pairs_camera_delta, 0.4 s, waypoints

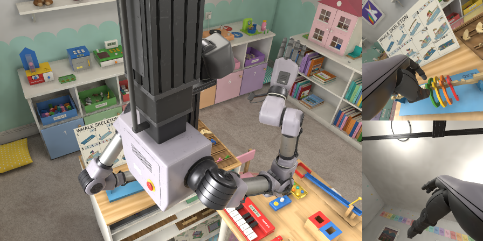R 357 -222 1031, 39 -61 69, 2 -75 -67, 96, tips 15 -12 123, 26 105 124, 5 106 125, -16 106 122, -40 102 103. L -226 267 1643, -4 75 66, 68 51 -53, 13, tips 15 -27 124, 22 -66 125, 5 -43 73, -11 -40 65, -27 -38 58. Base. Camera 1388, 2 -77 -64

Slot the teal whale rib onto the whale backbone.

R: position x=+0 y=+0 z=+0 thumb thumb_x=+0 thumb_y=+0 thumb_z=+0 index index_x=+0 index_y=+0 index_z=+0 ring ring_x=+0 ring_y=+0 ring_z=+0 | L: position x=+50 y=-27 z=+17 rotation rx=-1.0 ry=+10.8 rz=+8.2 grip=+1 thumb thumb_x=+0 thumb_y=+0 thumb_z=+0 index index_x=+0 index_y=+0 index_z=+0 middle middle_x=+0 middle_y=+0 middle_z=+1 ring ring_x=+0 ring_y=+0 ring_z=+1 little little_x=+0 little_y=+0 little_z=+0 | base forward=+0 left=+0 turn_left=+0.0
